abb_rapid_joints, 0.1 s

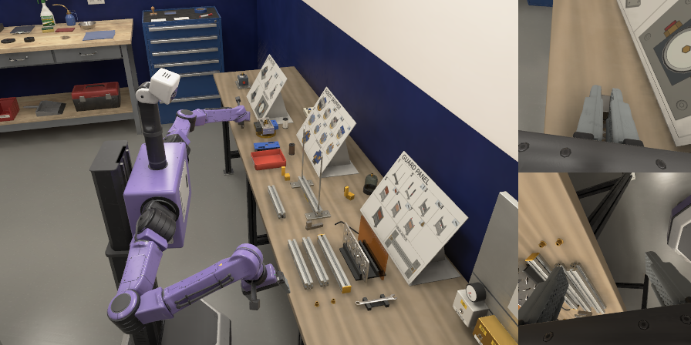R joints 134 107 64 119 66 105 70, 417 -418 117, 32 29 -90, -94 -1 -34, 94. L joints 121 94 45 58 23 56 63, 342 929 35, 8 84 -53, 100 -10 -1, 11. Torso joints 644. Base. Camera 365 -1338 1138, 2 84 -54, 100 -4 -2
T_ROB_R: MoveAbsJ [133.6,106.6,64.3,119.3,66.0,105.0,69.8], vmax, fine, tool0;
T_ROB_R: g_MoveTo 94.0;
T_ROB_L: MoveAbsJ [120.8,94.2,44.7,57.8,22.5,55.9,63.4], vmax, fine, tool0;
T_ROB_L: g_MoveTo 11.4;
Set_torso [644.0];
Set_base [0.0,0.0,0.0];

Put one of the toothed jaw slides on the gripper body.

T_ROB_R: MoveAbsJ [133.6,106.5,64.4,119.3,65.9,105.1,69.8], vmax, fine, tool0;
T_ROB_L: MoveAbsJ [121.5,94.8,46.0,58.2,21.7,57.0,61.6], vmax, fine, tool0;
T_ROB_L: g_MoveTo 0.0;
